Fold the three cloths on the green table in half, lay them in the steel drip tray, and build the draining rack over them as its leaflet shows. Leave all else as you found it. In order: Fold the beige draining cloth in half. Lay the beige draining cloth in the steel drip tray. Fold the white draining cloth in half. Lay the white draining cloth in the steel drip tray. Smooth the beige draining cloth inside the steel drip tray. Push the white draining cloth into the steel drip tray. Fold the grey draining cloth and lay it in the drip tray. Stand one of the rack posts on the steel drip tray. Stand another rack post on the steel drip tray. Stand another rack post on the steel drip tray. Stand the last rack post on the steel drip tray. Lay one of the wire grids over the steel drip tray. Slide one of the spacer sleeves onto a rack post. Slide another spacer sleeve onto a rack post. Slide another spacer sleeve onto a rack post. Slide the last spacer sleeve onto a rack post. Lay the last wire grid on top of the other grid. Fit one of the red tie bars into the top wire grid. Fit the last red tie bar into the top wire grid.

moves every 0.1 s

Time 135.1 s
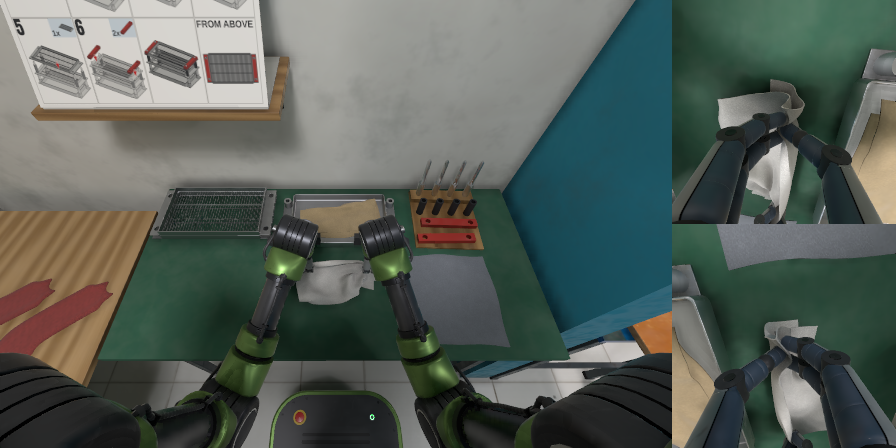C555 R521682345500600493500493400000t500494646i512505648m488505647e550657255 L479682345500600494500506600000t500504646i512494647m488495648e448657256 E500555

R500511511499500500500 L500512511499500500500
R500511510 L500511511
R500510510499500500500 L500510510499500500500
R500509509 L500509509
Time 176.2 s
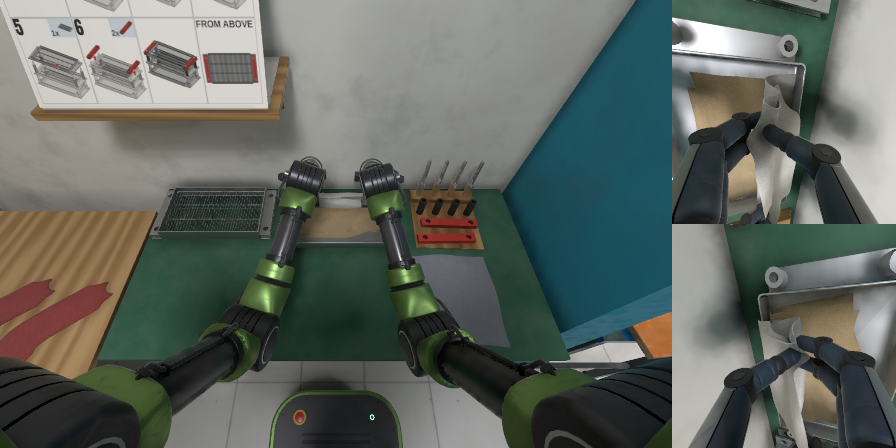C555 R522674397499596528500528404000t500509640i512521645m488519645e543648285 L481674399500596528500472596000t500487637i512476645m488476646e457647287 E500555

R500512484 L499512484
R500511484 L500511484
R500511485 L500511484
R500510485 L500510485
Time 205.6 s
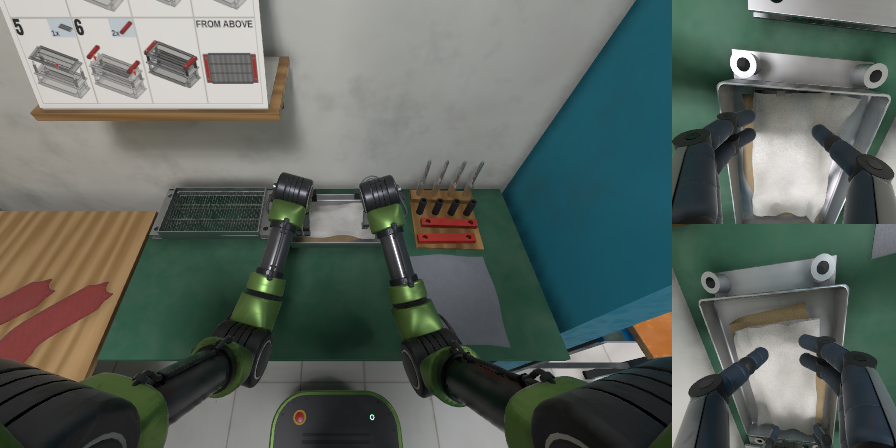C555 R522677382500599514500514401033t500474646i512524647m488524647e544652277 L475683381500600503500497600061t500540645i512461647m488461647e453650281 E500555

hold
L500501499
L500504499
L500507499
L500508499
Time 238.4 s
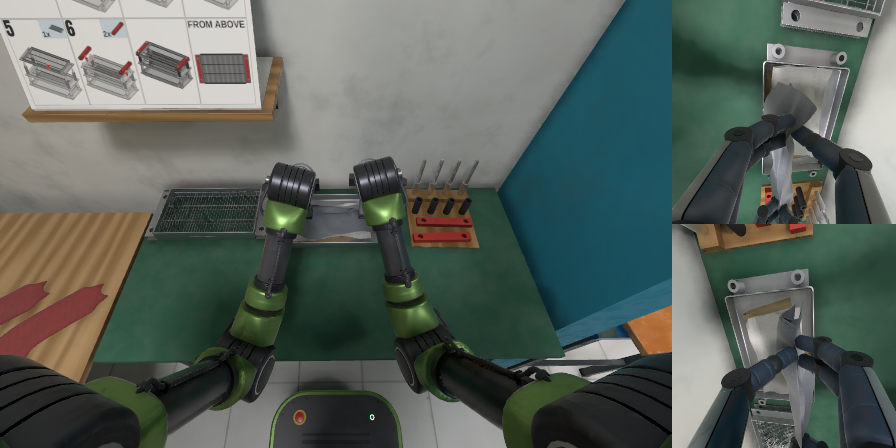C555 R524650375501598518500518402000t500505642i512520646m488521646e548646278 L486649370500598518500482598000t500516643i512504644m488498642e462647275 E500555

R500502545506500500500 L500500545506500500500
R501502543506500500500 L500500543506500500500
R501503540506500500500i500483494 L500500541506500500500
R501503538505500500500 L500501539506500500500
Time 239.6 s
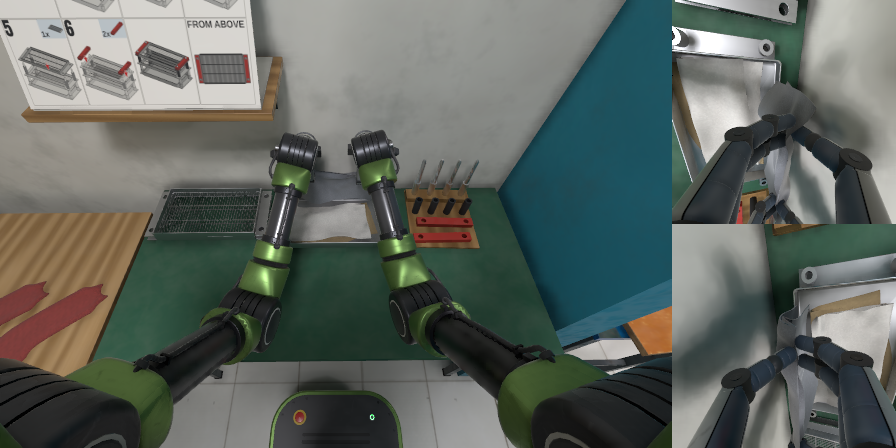C555 R524654407501596528500528404000t500505642i512520646m488521646e546636296 L486652403500596529500471596000t500516643i512504644m488498642e464638293 E500555

hold
hold
hold
hold
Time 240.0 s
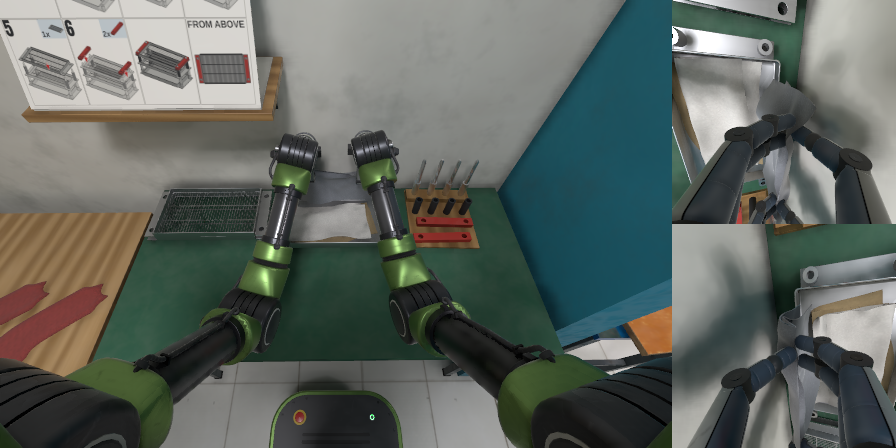C555 R524654408501596529500529404000t500505642i512520646m488521646e546636296 L486652403500596529500471596000t500516643i512504644m488498642e464638293 E500555

hold
hold
hold
hold
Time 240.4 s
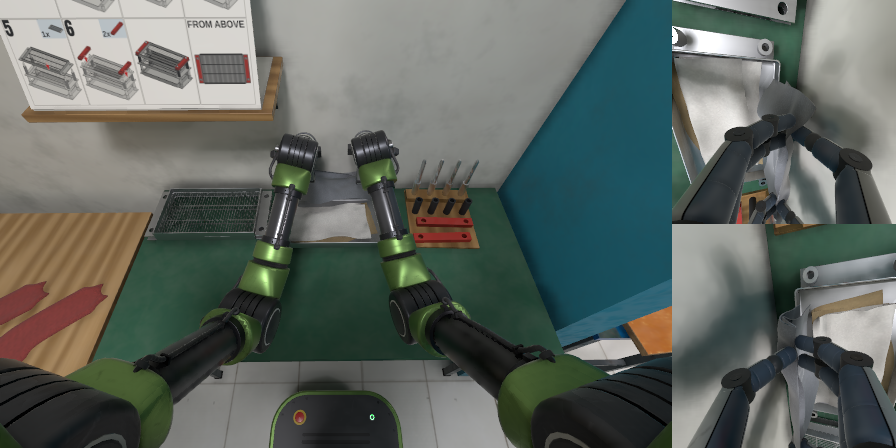C555 R524654407501596529500529404000t500505642i512520646m488521646e546636296 L486652403500596529500471596000t500516643i512504644m488498642e464638293 E500555

hold
hold
hold
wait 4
R501500497 L500500497
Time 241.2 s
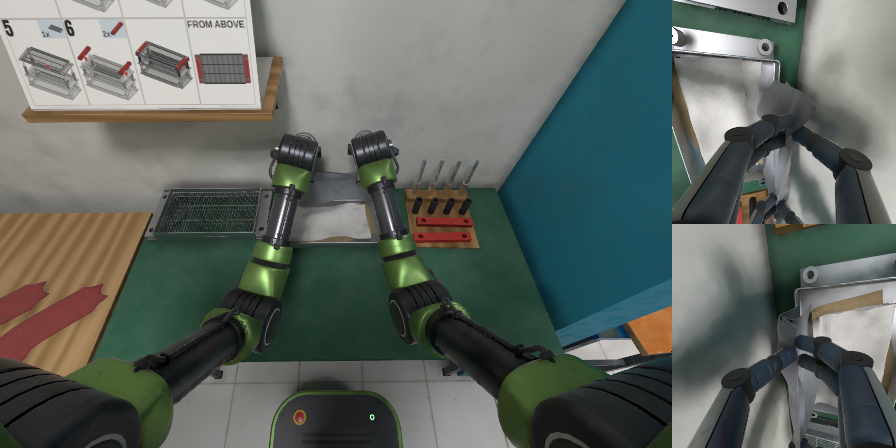C555 R524654407501596529500529404000t500505642i512520646m488521646e546636296 L486652403500596529500471596000t500516643i512504644m488498642e464638293 E500555

R501502496 L500501494
R501503494 L500502492499500500500
R501504494 L500503491
R501505494499500501500 L500504491
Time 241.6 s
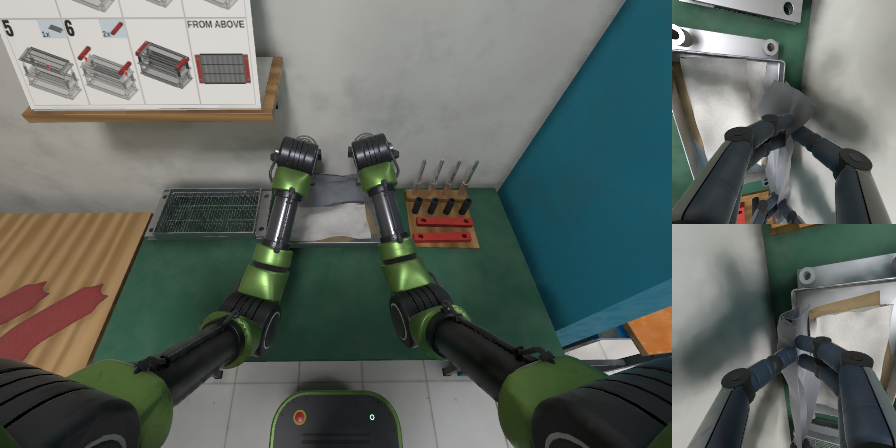C555 R525655406500596529500529404000t500505642i512520646m488521646e546637295 L486653400500596528500472596000t500516643i512504644m488498642e464639291 E500555

R500506495 L500505492
R500508496 L500506493499500500500
R500509496499500500500 L500508494
R501511497 L500510495498500500500
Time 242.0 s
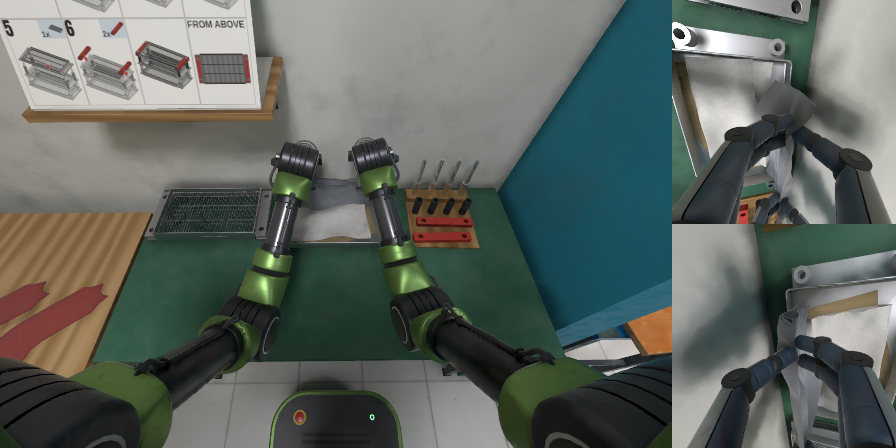C555 R525658405500596527499527404000t500505642i512520646m488521646e547637294 L486656398500596527500473596000t500516643i512504644m488498642e464640290 E500555

R501512498498500500500 L500511496498500500500
R501513498 L500511497498500500500
R500513498498500500500 L499512496498499500500
R500512497498499500500 L499512495498499500500
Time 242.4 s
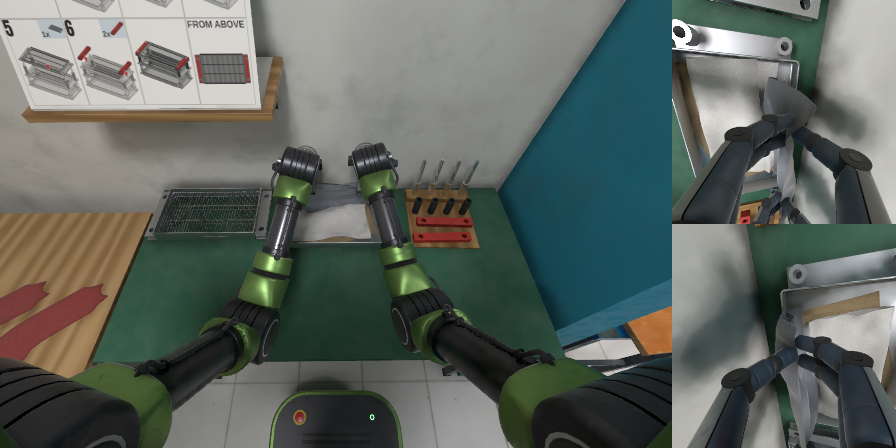C555 R525662404500597525499525403000t500505642i512520646m488521646e547638293 L486660397500597525500475597000t500516643i512504644m488498642e463640289 E500555

R500512495498499500500 L499512494498500500500
R501512494498500500500 L500512492498500500500
R501511492498500500500 L500512491498500500500
R500511492498500500500 L500512490498500500500
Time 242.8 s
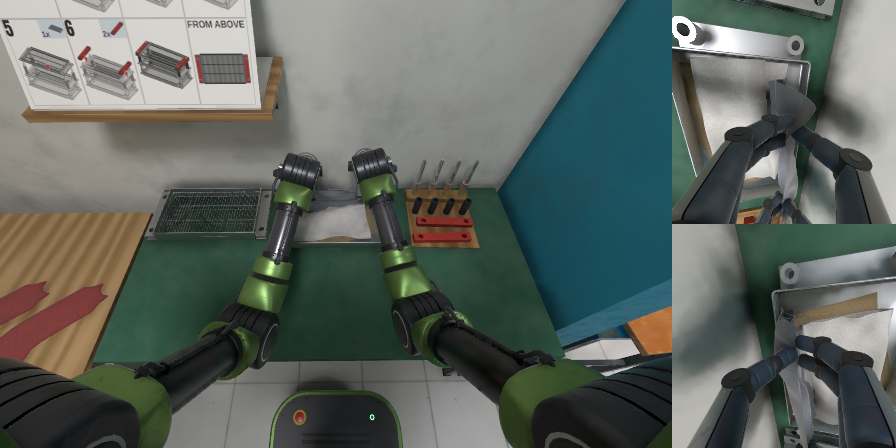C555 R525667403499597523500523403000t500505642i512520646m488521646e547639292 L486664395500597522500478597000t500516643i512504644m488498642e463641287 E500555

R500510491498500500500 L499511490498500500500
R500509491497500500500 L499510489497500500500
R500508490497500500500 L499510489497500500500
R500508489497500500500 L500510488497500500500
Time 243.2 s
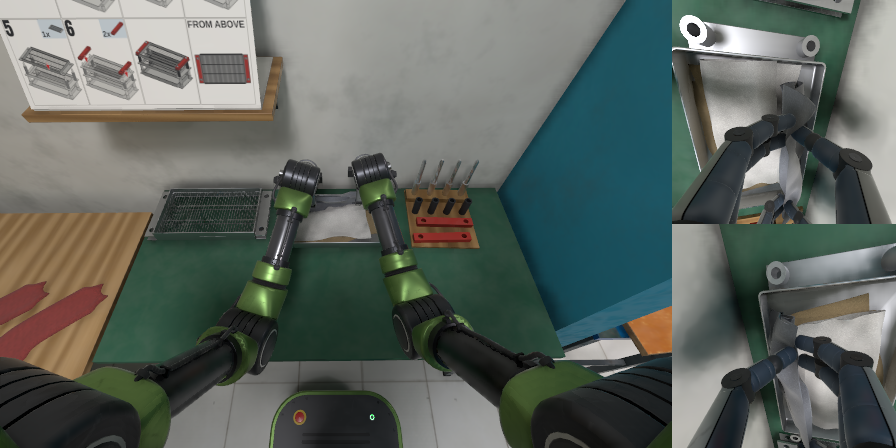C555 R525670400499598519500519402000t500505642i512520646m488521646e547640291 L486668392500598519500481598000t500516643i512504644m488498642e463643285 E500555

R500508488497500499500 L500509488497500500500
R501508488497500499500m500486495 L500509487497500500500
R501507488497500500500 L500508488497500500500
R500507489497500500500 L500508488497500500500
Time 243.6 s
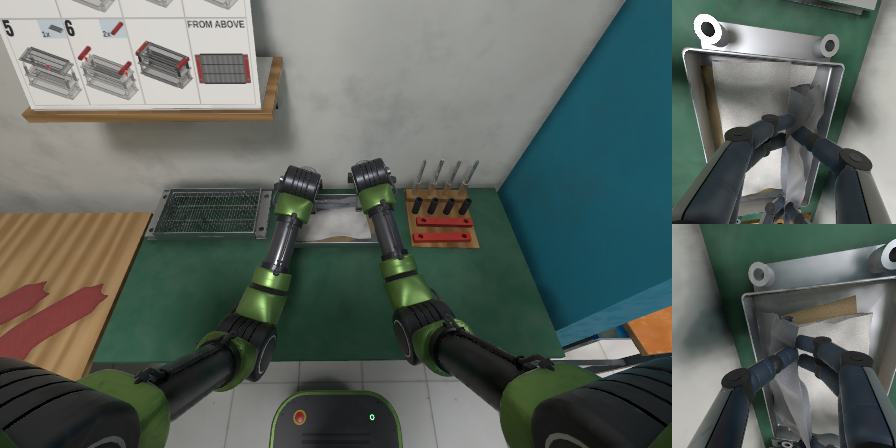C555 R525673396500599516500516401000t500505642i512520646m488521646e548641289 L486671388500599516500484599000t500516643i512504644m488498642e462644282 E500555

R500506489497500500500 L500508488497500500500
R500506489 L500508488497500500500
R500506490498500500500 L500507488
R500506490498500500500 L500506489498500499500
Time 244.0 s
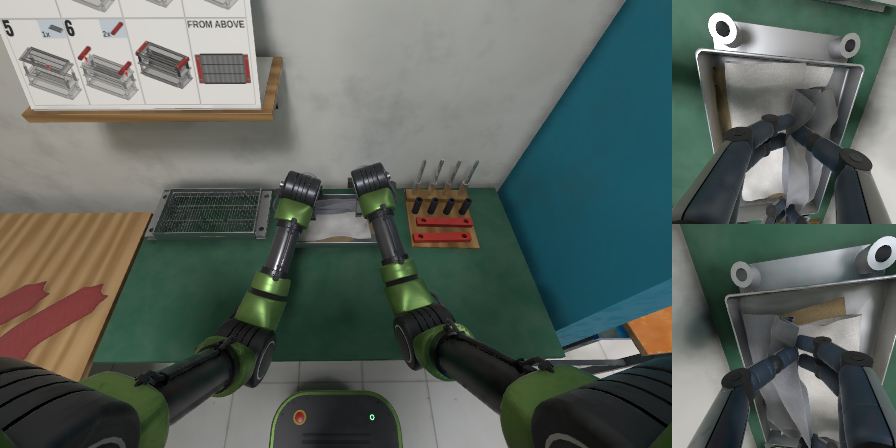C555 R525675393500599514500514401000t500505642i512520646m488521646e548642287 L486674385499599513500487599000t500516643i512504644m488498642e462645280 E500555

R500505490498500500500 L500506489
R500505491498500500500 L499507490498500500500
R500505491498500500500 L499506490498500500500
R501504492 L500505491
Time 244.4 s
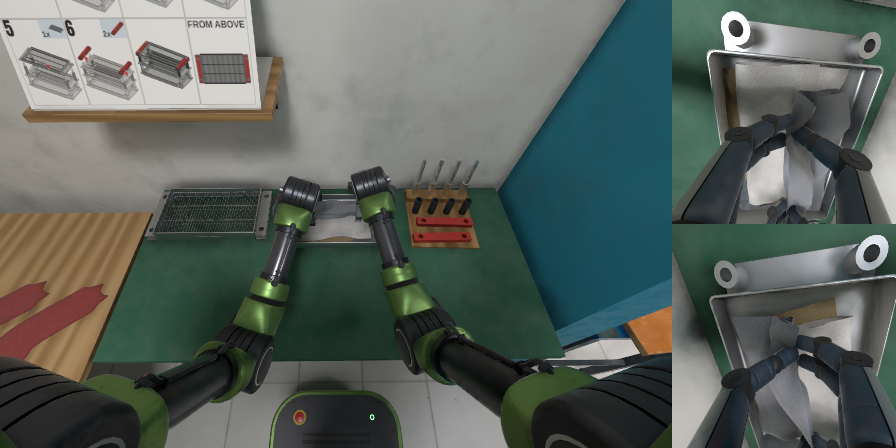C555 R525677390500599511500511401000t500505642i512520646m488521646e548643285 L486676381500599511500489599000t500516643i512504644m488498642e461646278 E500555

R501504492498500500500 L500505491498500500500
R500503493 L500504492
R500503494 L500503493
R500501495 L500502495
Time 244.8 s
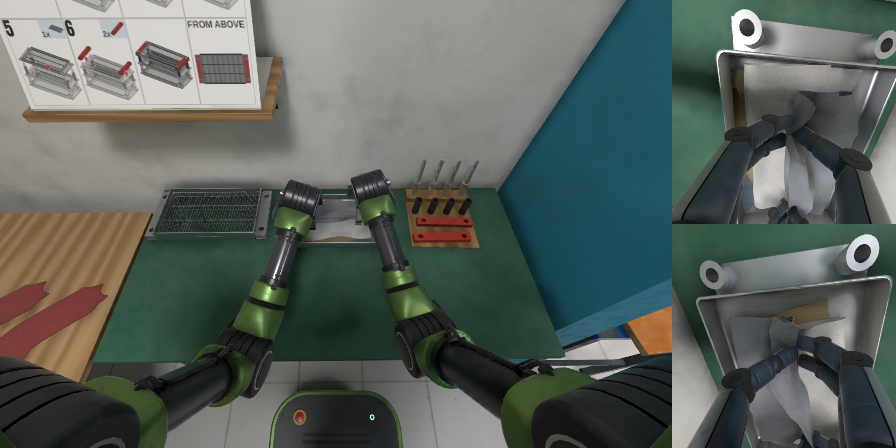C555 R525679388500600509500509400000t500505642i512520646m488521646e549643284 L486678379500600509500491600000t500516643i512504644m488498642e461647276 E500555

hold
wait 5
R501499499 L500498499
hold
hold
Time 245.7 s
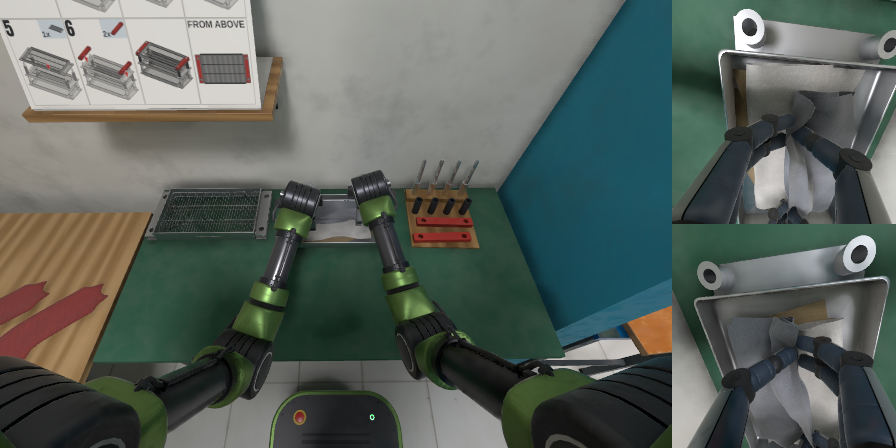C555 R525679387500600509500509400000t500505642i512520646m488521646e549644283 L486678378500600509500491600000t500516643i512504644m488498642e461647276 E500555

hold
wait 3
R501500497t500513492i500484495m500487496 L500500497t500484494i500511494m500505498
R500500494t500499498i500491497m500492498 L500500495t500493498i500499499m500496501
R500500491t500480503i500500499m500499500 L499500493t500504501i500482502m500484504
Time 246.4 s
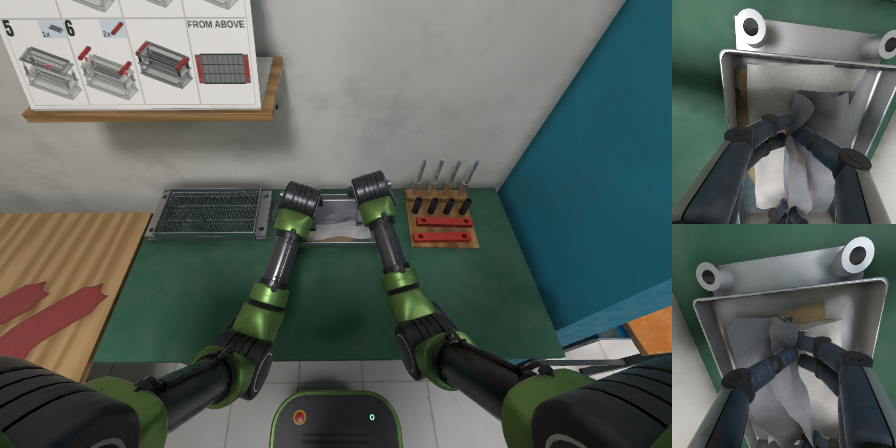C555 R525679387500600509500509400000t500504642i512520646m488521646e549644283 L486678378500600509500491600000t500515643i512503644m488497643e461647275 E500555

R500500489499500500500t500471504i500505501m500503501 L499500493t500510502i500477502m500478504
R500500489t500471503m500506501 L499500492499500500500t500513503i500477502m500480503
R499499489t500483501m500505501 L500500492t500508502i500483501m500488501
R499499489499500500500t500494500 L500499492i500491500m500495500
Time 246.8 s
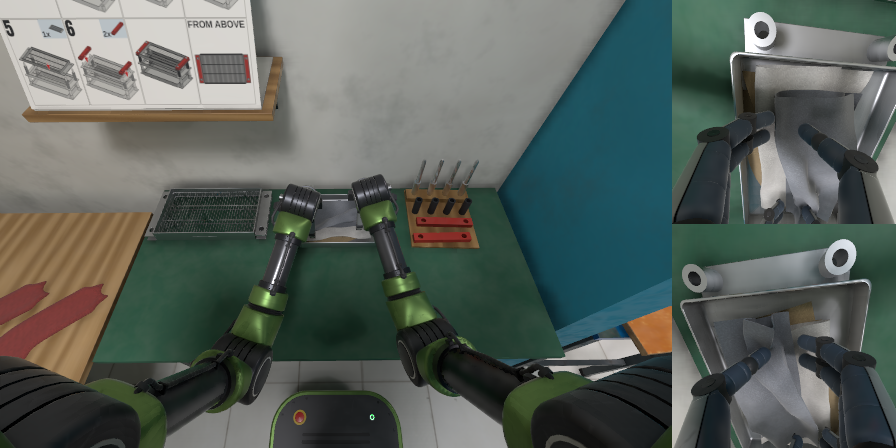C555 R525679383500600509500509400032t500475645i512524647m488524646e549645280 L486679376500600509500491600030t500525645i512479646m488476647e460648274 E500555

R500499488498500500500i500501500 L500499492498500500500i500496500m500499500
R500499488 L500498492
R500499488497500500500 L500497492497500500500
R500498488 L500497492
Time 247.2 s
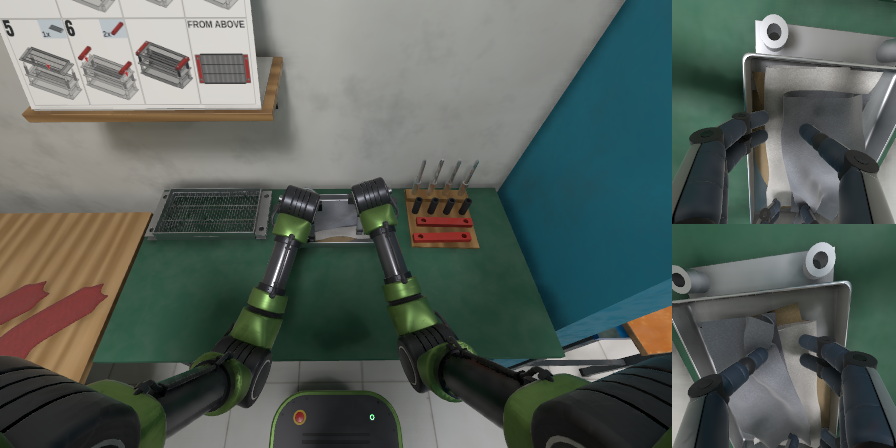C555 R525679379500600506500506400033t500474645i512524647m488524646e550646278 L486678373500600507500493600033t500526646i512476646m488475647e460648273 E500555

R500497488497499500500 L500496492497500500500
R500497487 L500497492
R500497488497500500500 L500496492497500500500
R500496487 L500496492
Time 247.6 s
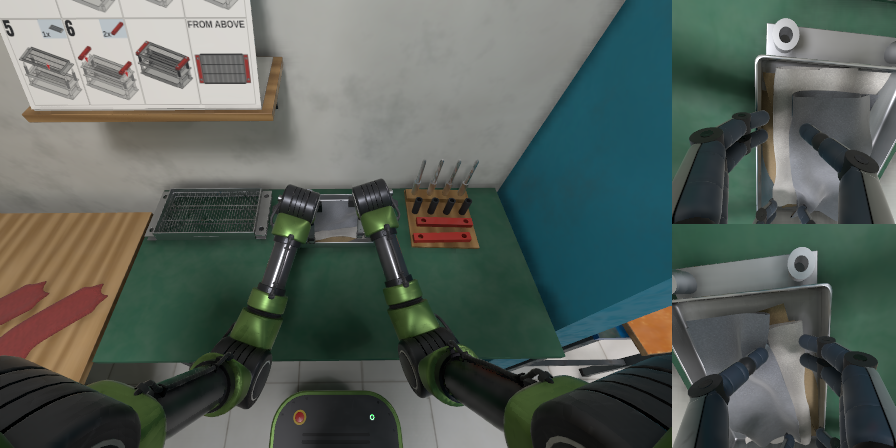C555 R525678375500600504500504400033t500474645i512525647m488524646e550647276 L486677370500600503500497600033t500526646i512476646m488475647e460648272 E500555

R500495488497500500500 L500495493498500500500
R500494489 L500494493498500500500
R500493491498500500500 L500494494497500500500
R500492492 L500493495
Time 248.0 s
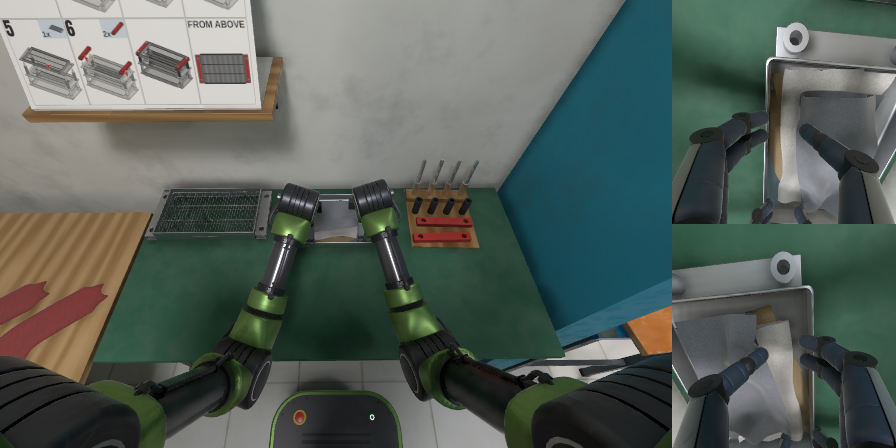C555 R525677372500600501500501400033t500474645i512525647m488524646e550647275 L486676369500600501500499600033t500526646i512476646m488475647e460648273 E500555

R500491494499500500500 L500493496
R500491495 L500492496
R500491495 L500491496
R500489496 L500490497
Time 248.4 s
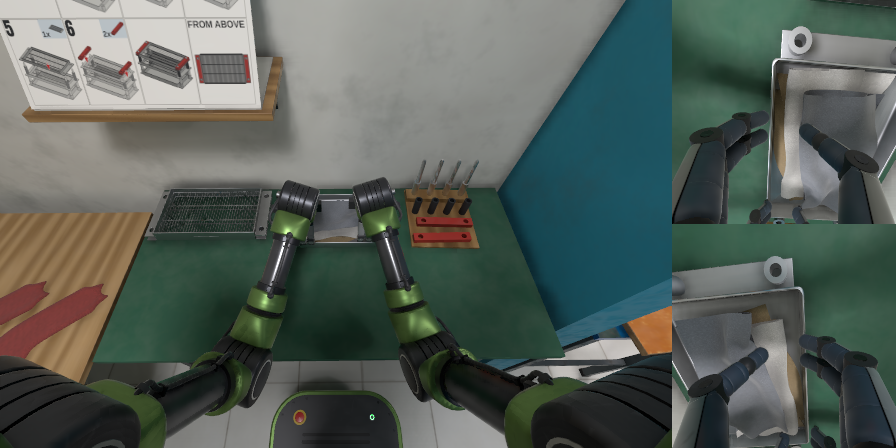C555 R525674370500600500500500400033t500474645i512525647m488524646e550647275 L486673367500600500500500600033t500526646i512476646m488475647e460648273 E500555

R500489496 L500489498
R500489497 L500489498
R500489498 L500490498
L500493499
